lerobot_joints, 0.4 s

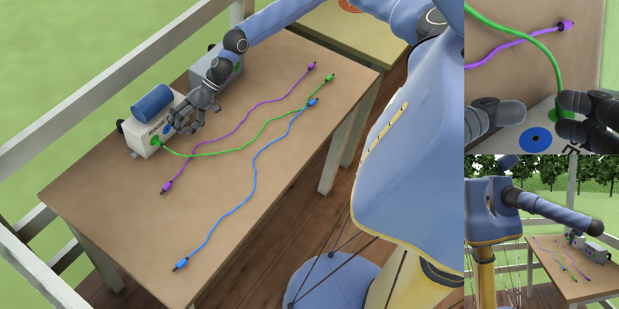R joints 66 51 -88 109 -29 -5 70, 772 -63 83, 31 70 -65, 30 57 76, 28, tips 0 -26 158, 15 24 160, -15 25 160. Torso joints 879. Base. Camera 240 773 1274, 22 -55 -81, -93 -37 0
{"j1.pos": 65.5, "j2.pos": 51.2, "j3.pos": -88.0, "j4.pos": 108.5, "j5.pos": -29.3, "j6.pos": -5.0, "j7.pos": 70.2, "grip.pos": 19, "thumb_x.pos": 0.0, "thumb_y.pos": -26.3, "thumb_z.pos": 158.4, "index_x.pos": 15.2, "index_y.pos": 24.5, "index_z.pos": 160.0, "middle_x.pos": -15.2, "middle_y.pos": 24.6, "middle_z.pos": 160.0, "t1.pos": 879.1, "forward.pos": 0.0, "left.pos": 0.0, "turn_left.pos": 0.0}

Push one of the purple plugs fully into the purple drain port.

{"j1.pos": 67.5, "j2.pos": 59.4, "j3.pos": -88.0, "j4.pos": 117.3, "j5.pos": -36.0, "j6.pos": -11.8, "j7.pos": 83.5, "grip.pos": 19, "thumb_x.pos": 0.0, "thumb_y.pos": -26.7, "thumb_z.pos": 158.3, "index_x.pos": 15.2, "index_y.pos": 25.1, "index_z.pos": 160.1, "middle_x.pos": -15.2, "middle_y.pos": 24.9, "middle_z.pos": 159.8, "t1.pos": 879.0, "forward.pos": 0.0, "left.pos": 0.0, "turn_left.pos": 0.0}
